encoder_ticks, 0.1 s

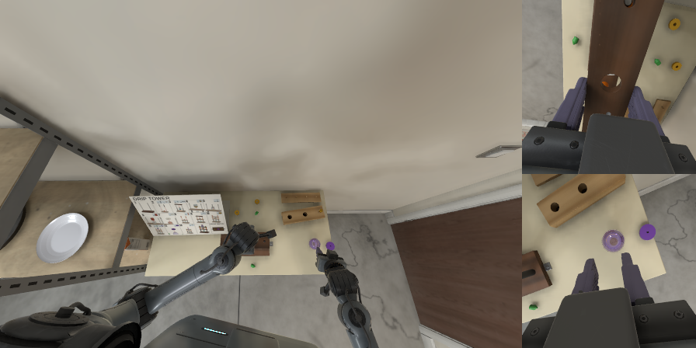R joints -42 22 -11 124 2 -55 22, 267 -250 223, 42 0 -91, 0 -100 0, 33. L joints -10 17 -48 122 18 -103 133, 248 67 281, 0 0 -100, 98 19 0, 55. Torso joints 688. Base. Head 11 66. Camera 218 11 1038, 40 8 -91, 19 -98 0
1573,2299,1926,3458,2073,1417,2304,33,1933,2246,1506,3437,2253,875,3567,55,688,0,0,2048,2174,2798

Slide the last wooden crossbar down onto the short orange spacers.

1573,2299,1926,3458,2073,1416,2304,33,1924,2241,1511,3412,2257,903,3556,45,688,0,0,2048,2173,2798
